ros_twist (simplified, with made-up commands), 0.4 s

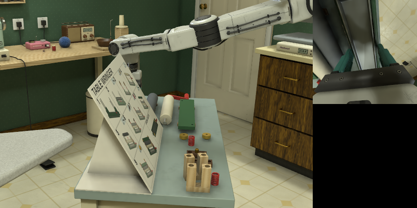R 933 206 35, 0 0 -100, 89 46 0, 68. Base. Camera 76 1376 517, 50 -80 -32, -84 -53 2

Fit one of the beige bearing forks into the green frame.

twist: {linear: {x: -0.016, y: 0.040, z: 0.186}, angular: {x: 0.16, y: -0.02, z: -0.19}}
gripper: {position: 0.068}
cmd_vel: {linear: {x: 0.000, y: 0.000}, angular: {z: 0.000}}
